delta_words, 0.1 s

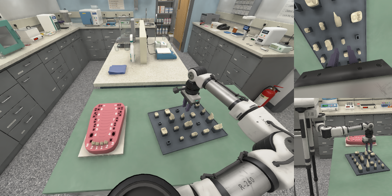R 232 486 456, 0 100 1, -27 0 96, 27. Base. Head -3 42. Camera 609, 0 67 74, 100 0 0

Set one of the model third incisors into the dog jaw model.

R left 1 down 8 tipaway 0 B500500500 E500500
